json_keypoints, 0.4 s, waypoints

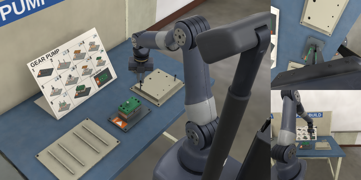R 473 -112 169, -1 0 -100, -77 -64 1, 8. Base. Camera -222 700 1081, 49 -55 -67, -74 -68 2
{"arm": {"points": [474.1, -111.1, 288.6, 483.4, -102.5, 168.5, 461.7, -120.6, 168.8]}, "base": [0.0, 0.0, 0.000]}

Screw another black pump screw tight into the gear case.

{"arm": {"points": [480.6, -62.4, 278.1, 483.5, -53.3, 158.0, 476.0, -71.8, 158.1]}}
